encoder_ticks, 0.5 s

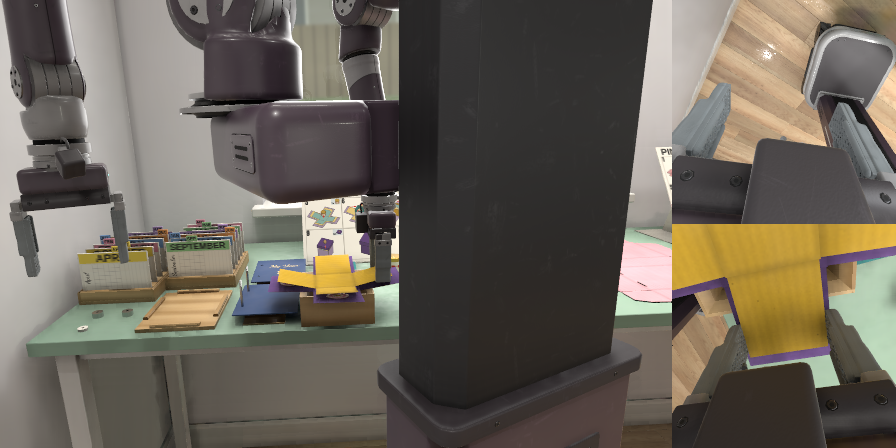R joints -16 48 39 108 0 -14 -51, 295 -121 84, 0 0 -100, 92 -39 0, 73. L joints 48 27 28 125 -25 0 -24, 232 381 206, 0 0 -100, 0 -100 0, 94. Torso joints 833. Base. Camera -424 314 375, 88 -42 -23, -44 -90 -3
1867,2589,2492,3275,2042,1885,1473,73,2597,2352,2368,3470,1768,2050,1779,94,833,0,0,2048

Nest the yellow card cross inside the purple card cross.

1865,2592,2493,3273,2047,1885,1469,88,2597,2352,2368,3470,1768,2050,1779,94,833,0,0,2048
